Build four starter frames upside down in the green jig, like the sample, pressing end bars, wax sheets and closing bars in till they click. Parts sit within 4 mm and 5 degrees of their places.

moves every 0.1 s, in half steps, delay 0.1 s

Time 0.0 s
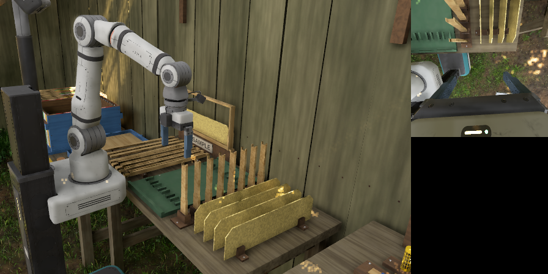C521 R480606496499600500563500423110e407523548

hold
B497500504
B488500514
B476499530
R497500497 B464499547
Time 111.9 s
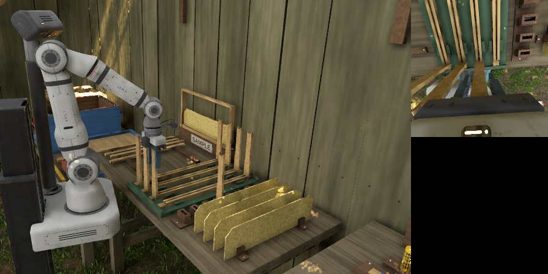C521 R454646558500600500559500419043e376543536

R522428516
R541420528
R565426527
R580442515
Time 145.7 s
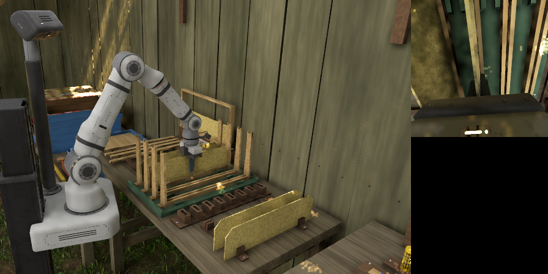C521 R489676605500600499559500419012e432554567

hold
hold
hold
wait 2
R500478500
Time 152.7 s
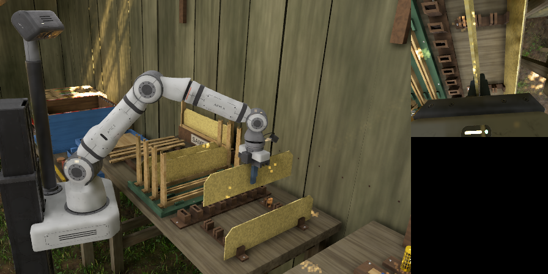C521 R543644529500600499559499419003e452561537

R446426573
R446426575
R446426575
R446428573
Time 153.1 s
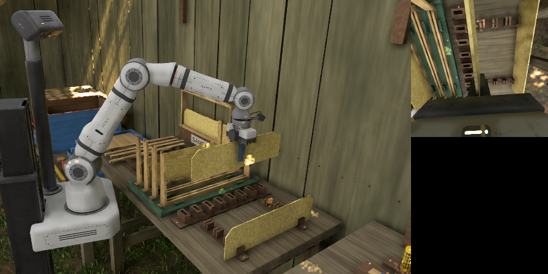C521 R532629544500600499559499419003e439554543

R446428573
R444436577
R441444583
R437460588
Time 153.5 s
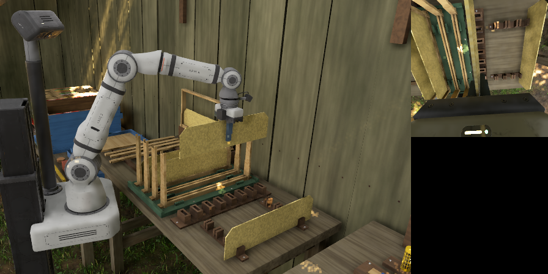C521 R520614561500600499559499419003e428549547

R436474590
R434488592
R434498592
R437510586
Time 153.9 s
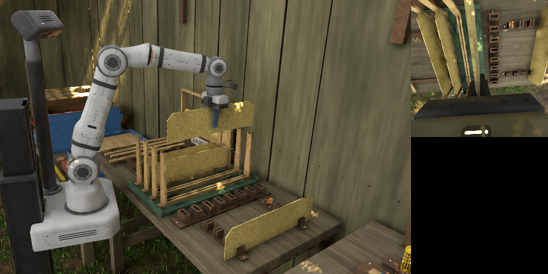C521 R507611580500600499559499419003e419546550

R448520572
R467530546
R484534522
R495526507
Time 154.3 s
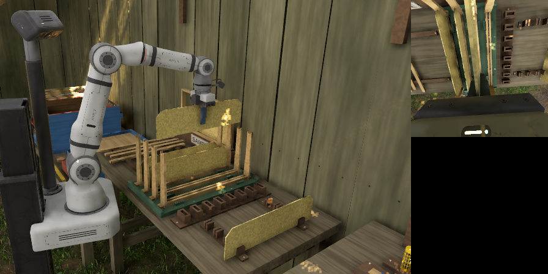C521 R499616590500600499559499419003e416545552

hold
hold
hold
hold
R500516500
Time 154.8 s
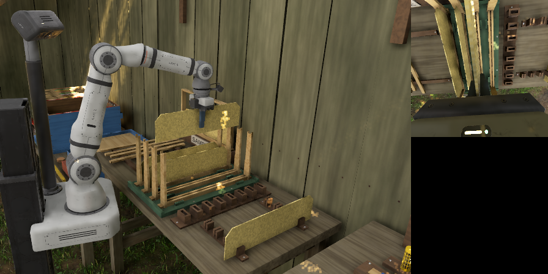C521 R499618590500600499559499419003e416545552

R500534500
R500546500
R500550500
R500560500
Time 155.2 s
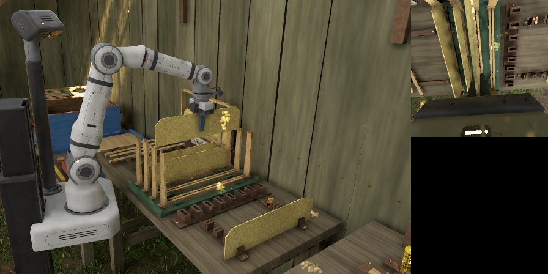C521 R499625590500600499559499419003e417546553

R500576500
R500592500
R500602500
R500606500
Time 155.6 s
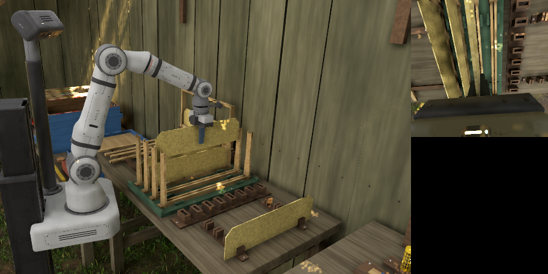C521 R499644590500600499559499419003e422547555

R500606500
R500602500
R500596500
R500574498
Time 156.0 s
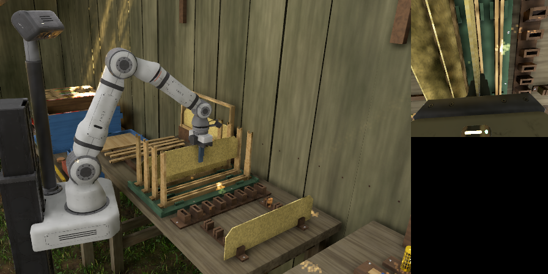C521 R499662590500600499559500419003e431551559

R500550498
R500524500
R500510500
hold
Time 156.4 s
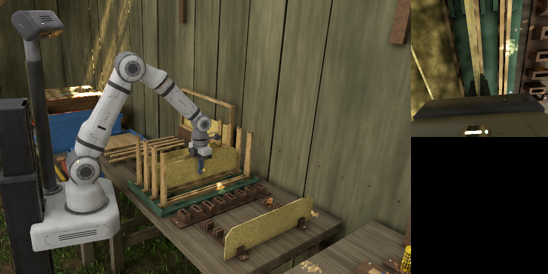C521 R499672590500600499559500419003e434553561

hold
hold
R500500500
R500504500
R500510500
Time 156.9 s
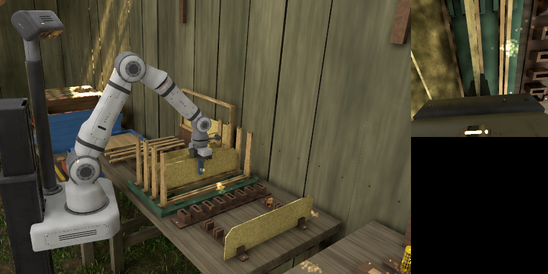C521 R499672590500600499559500419003e435554561

R500512500
R500512500
R498510500
R498512500
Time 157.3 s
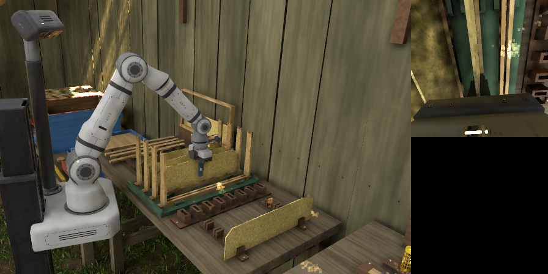C521 R499674590500600499559500419003e436554561

R500514500
R500514500
R500516500
R500520500
